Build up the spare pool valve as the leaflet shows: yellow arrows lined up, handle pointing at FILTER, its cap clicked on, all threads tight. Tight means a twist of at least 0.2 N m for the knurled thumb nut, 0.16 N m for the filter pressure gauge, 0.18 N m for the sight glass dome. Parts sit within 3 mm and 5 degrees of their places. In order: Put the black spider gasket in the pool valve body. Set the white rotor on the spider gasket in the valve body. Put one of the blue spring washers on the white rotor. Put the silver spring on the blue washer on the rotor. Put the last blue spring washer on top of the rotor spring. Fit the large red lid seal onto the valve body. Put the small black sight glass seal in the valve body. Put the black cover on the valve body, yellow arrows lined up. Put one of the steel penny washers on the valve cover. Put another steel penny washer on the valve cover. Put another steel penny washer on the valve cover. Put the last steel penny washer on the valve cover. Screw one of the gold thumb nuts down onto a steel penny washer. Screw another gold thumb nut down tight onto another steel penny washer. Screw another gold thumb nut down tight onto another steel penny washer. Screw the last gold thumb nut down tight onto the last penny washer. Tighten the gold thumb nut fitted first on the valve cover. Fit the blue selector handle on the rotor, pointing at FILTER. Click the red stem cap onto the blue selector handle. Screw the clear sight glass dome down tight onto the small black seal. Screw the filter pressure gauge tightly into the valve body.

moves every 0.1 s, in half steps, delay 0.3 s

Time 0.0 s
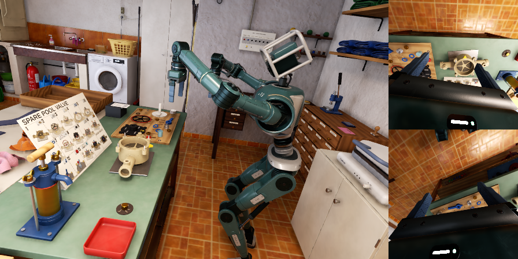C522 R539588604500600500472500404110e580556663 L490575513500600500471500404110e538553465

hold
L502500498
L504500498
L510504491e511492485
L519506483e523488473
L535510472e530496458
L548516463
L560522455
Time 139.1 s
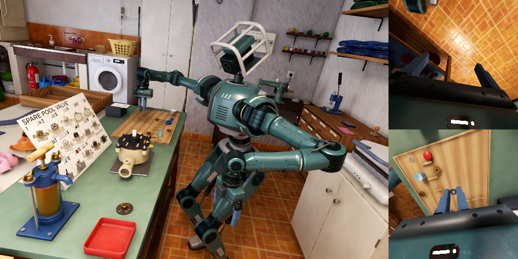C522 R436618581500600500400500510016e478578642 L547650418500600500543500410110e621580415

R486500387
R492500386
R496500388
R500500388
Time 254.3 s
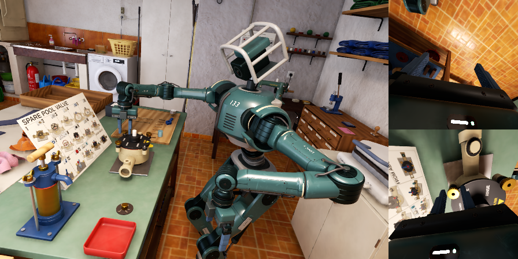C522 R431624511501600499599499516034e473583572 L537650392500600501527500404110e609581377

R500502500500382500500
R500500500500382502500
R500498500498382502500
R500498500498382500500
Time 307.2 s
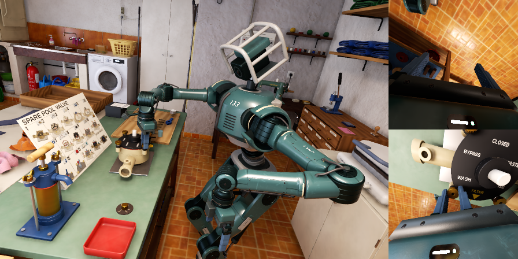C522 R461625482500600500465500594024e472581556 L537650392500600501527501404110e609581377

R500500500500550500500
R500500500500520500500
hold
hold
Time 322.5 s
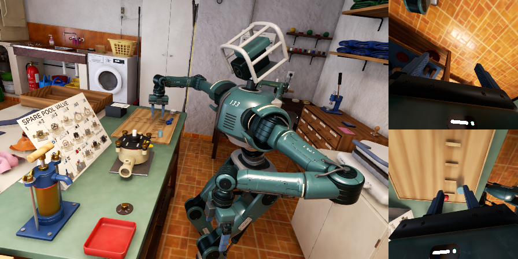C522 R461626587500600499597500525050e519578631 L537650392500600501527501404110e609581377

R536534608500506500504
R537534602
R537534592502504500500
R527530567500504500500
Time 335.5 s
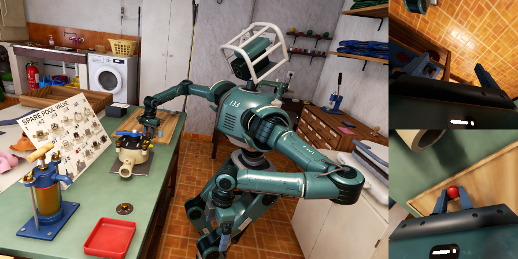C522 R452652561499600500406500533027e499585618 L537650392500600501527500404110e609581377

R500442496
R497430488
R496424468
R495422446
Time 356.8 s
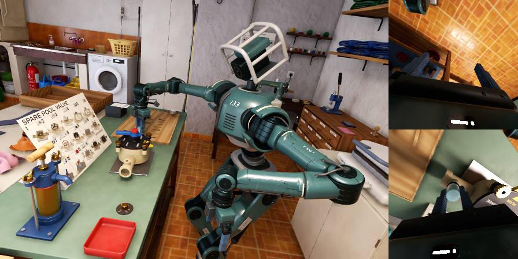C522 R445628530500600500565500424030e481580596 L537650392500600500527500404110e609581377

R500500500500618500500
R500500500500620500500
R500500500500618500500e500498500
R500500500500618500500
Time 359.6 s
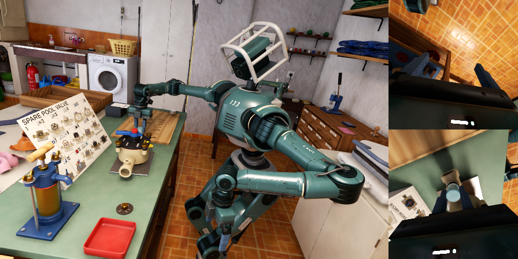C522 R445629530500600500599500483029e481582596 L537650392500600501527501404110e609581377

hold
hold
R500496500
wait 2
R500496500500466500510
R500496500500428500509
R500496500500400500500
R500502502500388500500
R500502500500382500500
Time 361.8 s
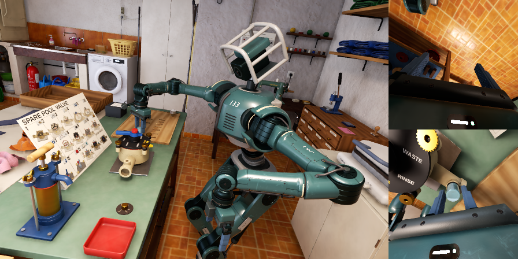C522 R445628530500600500419500559038e481581596 L537650392500600501527500404110e609581377

R500500500500380500500e500496500
R500500500500382500500
R500500500500382500500
R500502502500382498500
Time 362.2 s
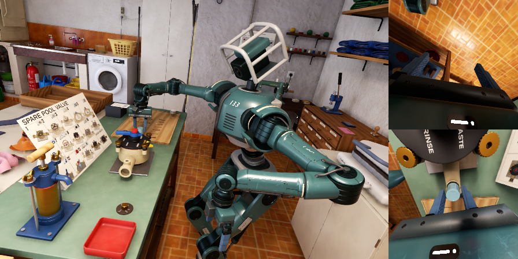C522 R445628530500600500402500478038e481581596 L537650392500600501527500404110e609581377

R500500502500380498500
R500500500498382500500
R500500500498382500500e500490502
R500500500500382500500
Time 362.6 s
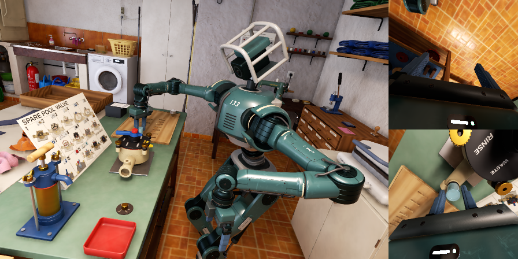C522 R445628531500600500453501412038e481581596 L537650392500600501527501404110e609581377

R500498500500384500500
R500498498500396500500
R500500500500422500480
R500500500500484500500
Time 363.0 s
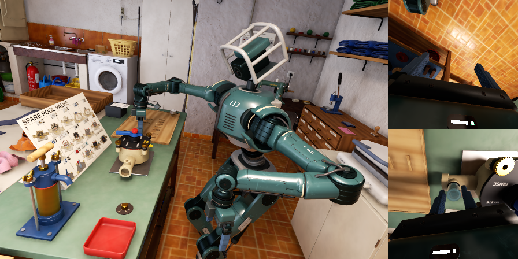C522 R445628531500600500536500407038e481580596 L537650392500600500527500404110e609582377

R500502500500550500500
R498500500500596500500
R500500500500612500500
R500500500502618500500
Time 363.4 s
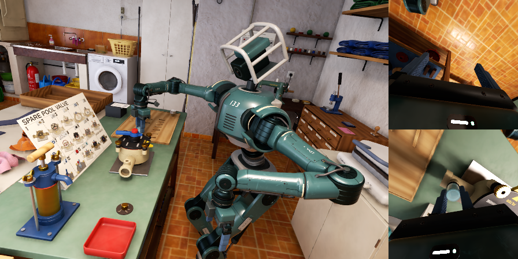C522 R445628530501600500565500424029e481580596 L537650392500600501527500404110e609581377

R498500502502618500500
R498500502500618500500
R498500502502618500500e500496500
R498500502502618500500
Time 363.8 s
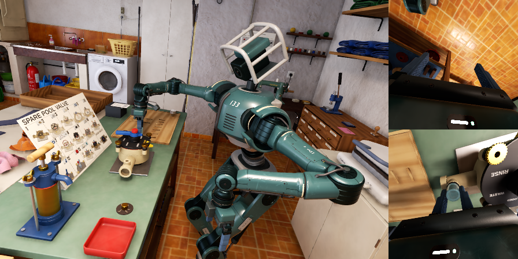C522 R445628530500600500491500400029e481581596 L537650392500600501527500404110e609581377

R500500502502620500500
R500500502502620500500
R500500502502620498500
R500500502502620498500
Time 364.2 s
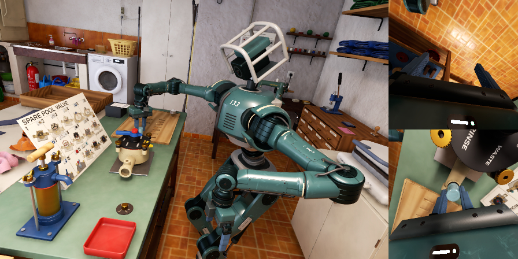C522 R445628530500600499419500441029e481580596 L537650392500600501527501404110e609581377

R500500502502618498500e498496496
R500500502502616498500
R500500502500616498500
R500500502500618498500
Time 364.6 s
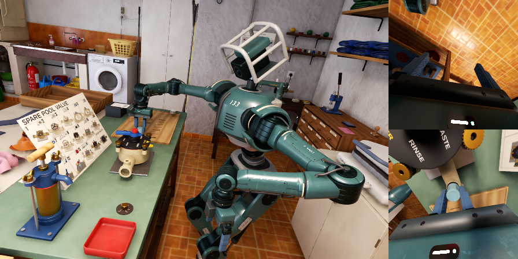C522 R445628530499600500403500524029e481581596 L537650392500600501527501404110e609581377

R500500502500618498500
R500500502500620498500
R500500502500618498500e500494502
R500500502500618498500
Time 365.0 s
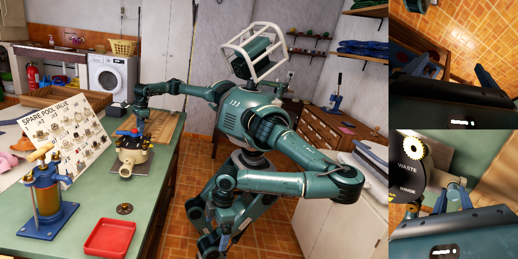C522 R445628530499600500454500589029e481581596 L537650392500600501527501404110e609581377

R500500500500620498500
R500500500500618498500
R500500500500618500500
R500500500500618500500
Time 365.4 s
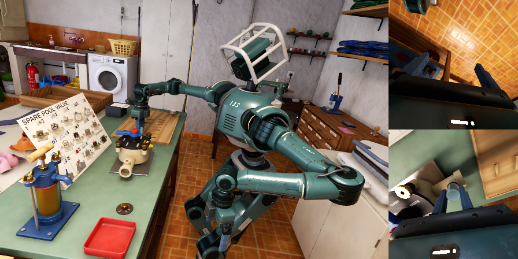C522 R445628530500600500537500593029e481581596 L537650392500600501527500404110e609582377

R500500500500616500500
R500500500500604500500
R500500500500584500500
R500500500500550500500
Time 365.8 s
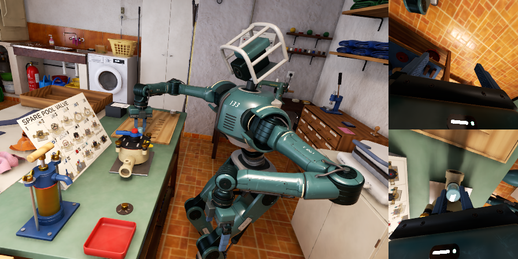C522 R445629530500600500594500533029e481582596 L537650392500600501527500404110e609582377

R500500500500520500500
hold
hold
hold
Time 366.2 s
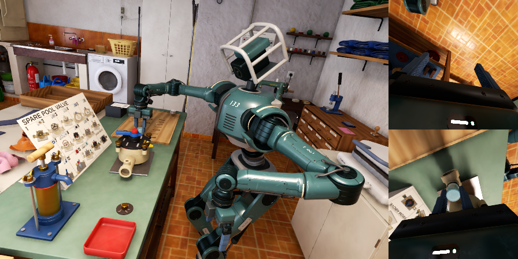C522 R445629530500600500599500483029e481582596 L537650392500600501527500404110e609582377

hold
hold
R500502500
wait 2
R500502500500464500510
R500502500500424500500
R500502500500398500500e500496500
R500500500500388500500
R500500500498380500500
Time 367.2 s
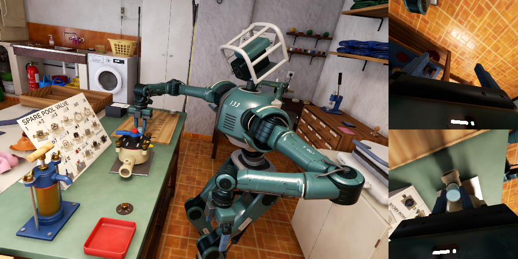C522 R445629531500600500600500492034e481583596 L537650392500600501527500404110e609582377

R500500500498380500500
R500500500500380500500
R500500500500380500500
R500500500500378500500e500494500
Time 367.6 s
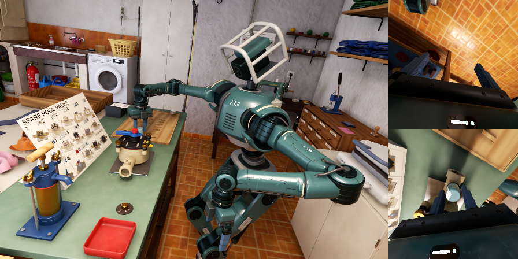C522 R445629531500600500576500566039e481582596 L537650392500600501527501404110e609581377

R500500500498378500500
R500500500498380500500
R500502500500380500500
R500500500500380502500
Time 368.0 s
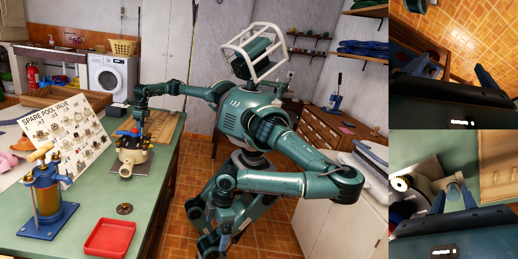C522 R445629531501600500498500600039e481582596 L537650392500600501527501404110e609581377

R500500500500378500500
R500500500500380500500
R500500500500380500500e500492502
R500500500498380500500
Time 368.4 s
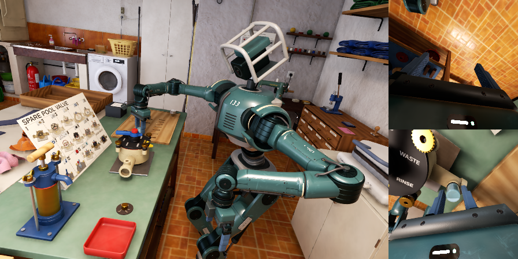C522 R445629530500600500422500563039e481582596 L537650392500600501527501404110e609581377

R500500500500382500500
R500500500500394500500
R500500500500418500479
R500500500500484500500
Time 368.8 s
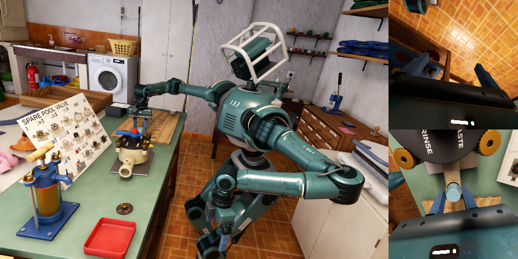C522 R445629530500600500402500480039e481581596 L537650392500600500527500404110e609581377

R500500500500552500500
R500500502500596500500
R500500502500612500500
R500500502500618500500e500498500
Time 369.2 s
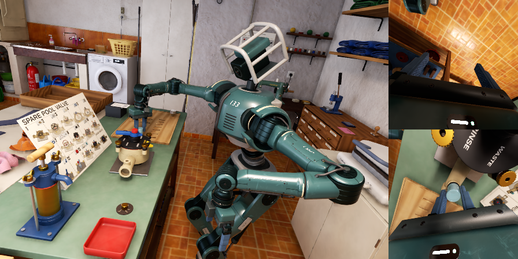C522 R445629530500600500425500434030e481581596 L537650392500600501527500404110e609581377

R500500502500620500500
R500500502500620500500
R500500502500620500500
R500500502500620500500
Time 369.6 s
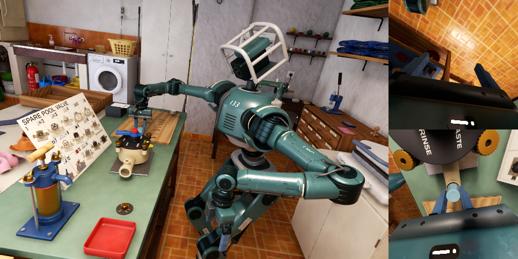C522 R445629530500600500401500515029e481581596 L537650392500600501527501404110e609581377

R500500502500620500500e500498500
R500500502500620500500
R500500502500620500500
R500500502500618500500
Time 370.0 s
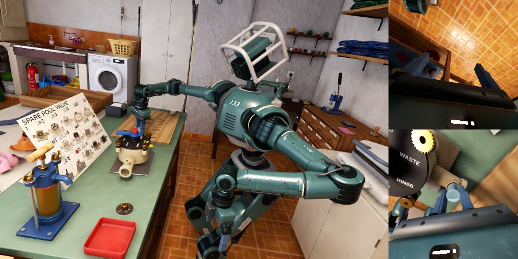C522 R445629530500600500438500579029e481582596 L537650392500600501527501404110e609581377

R500500500500620500500
R498500502500608498500e500494502
R498500502500590498500
R500500500500556500500
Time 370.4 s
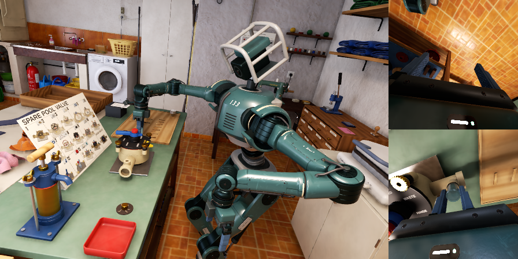C522 R445629530500600500519500598030e481582596 L537650392500600501527501404110e609581377

R502500500
hold
hold
R502500500500526500500
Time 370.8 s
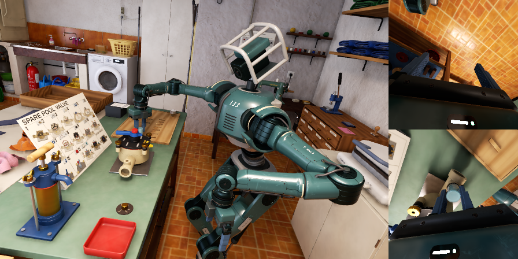C522 R445629531500600500572500569030e481581596 L537650392500600500527500404110e609582377

R502500500500552500500
R500500500500564500500
R500500502500560500500
R500500504500542500500
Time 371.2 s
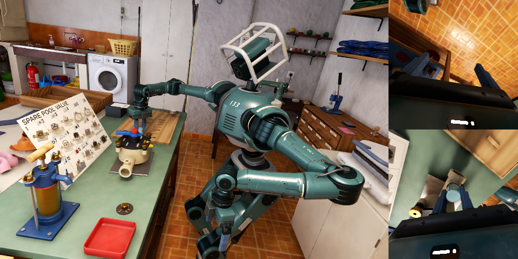C522 R445629530500600500577500563029e481582596 L537650392500600501527500404110e609582377

R500500502
hold
hold
R500500500500528500500
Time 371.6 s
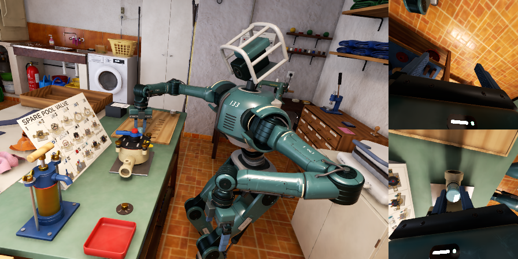C522 R445629530500600500595500530030e481582596 L537650392500600501527500404110e609582377

R500500500500552500500
R502500500500564500500
R502500500500560500500
R500500500500540500500
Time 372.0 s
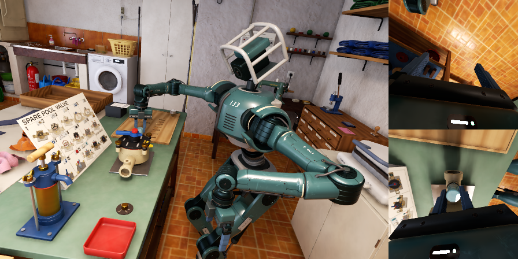C522 R445629531500600500597500522030e481582596 L537650392500600501527500404110e609582377

R500500500
hold
hold
R500500500500502500510
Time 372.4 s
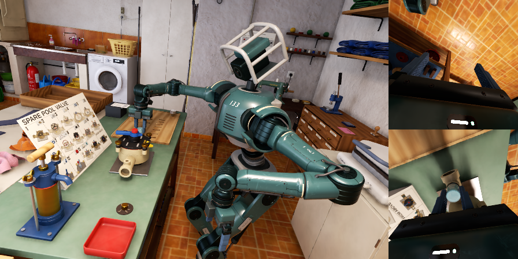C522 R445629531500600500599500485029e481582596 L537650392500600501527500404110e609582377

hold
hold
hold
R500498500
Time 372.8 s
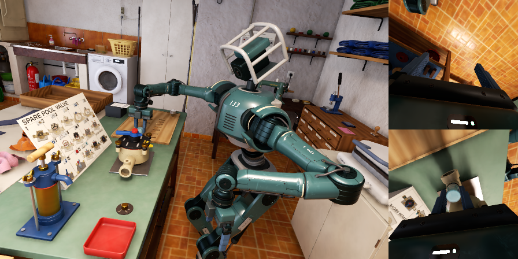C522 R445629531500600500599500484035e481583596 L537650392500600501527500404110e609582377

R500492500
R500480500
R500464500
R500458500
R500466500
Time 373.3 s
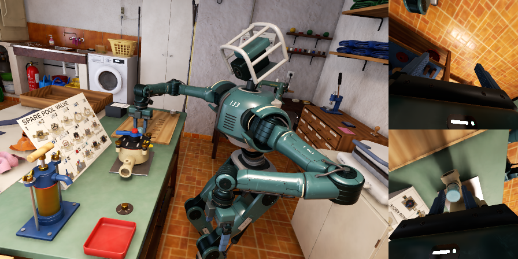C522 R445629531500600500599500483039e481582596 L537650392500600501527500404110e609582377

R503478510500496498500
R505492526500486500500
R511498552500472500503
R518500577500458500500
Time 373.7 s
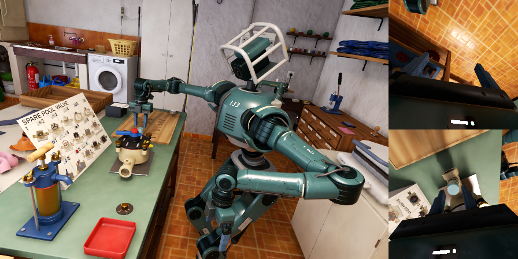C522 R445621531500600500599500483039e481579596 L537650392500600501527500404110e609582377

R523500599500446500505
R526500611500440500500
R526500615500438500500
R526500617500436500500
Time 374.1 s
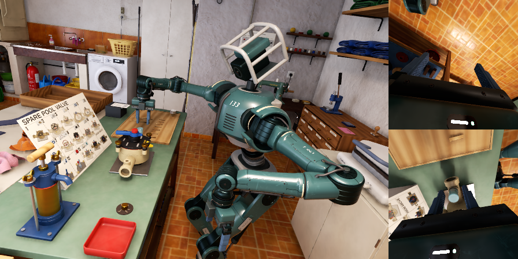C522 R448620541500600500600500502042e486579604 L537650392500600501527501404110e609582377

R528500615500436500504
R528500615502436500500
R526500617502436500500
R526500615502436498500
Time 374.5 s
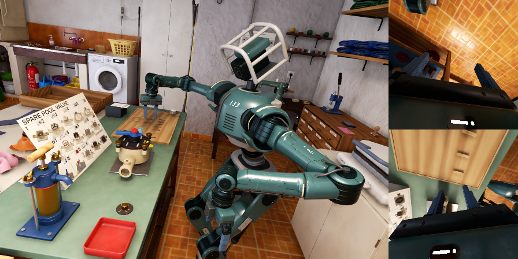C522 R454620565499600500589501545044e502579621 L537650392500600501527501404110e609582377

R526504615500438500505
R524508615500438500500
R526514617502436500500
R526520617502434500500
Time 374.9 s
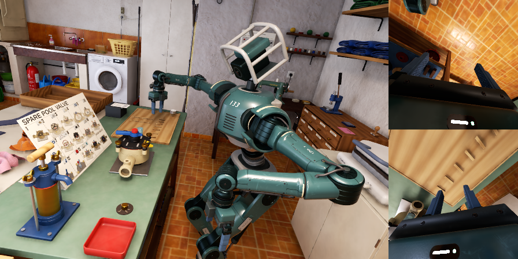C522 R460620589500600500560500580048e521577632 L537650392500600501527501404110e609582377

R526524617500436500504e565494513
R526526617500436500500e554498507
R526526615500436502500e546500506
R526526615502436500500
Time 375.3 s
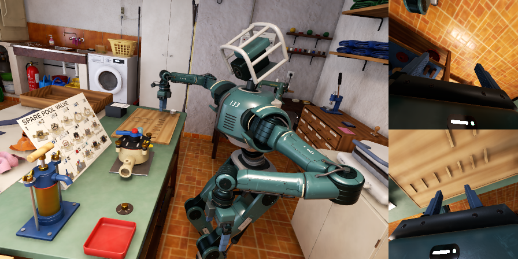C522 R466623613500600500518500598053e537574636 L537650392500600501527501404110e609582377

R526526617502436500504
R526528617502436500500
R526526613502438502500
R524524607502440502500
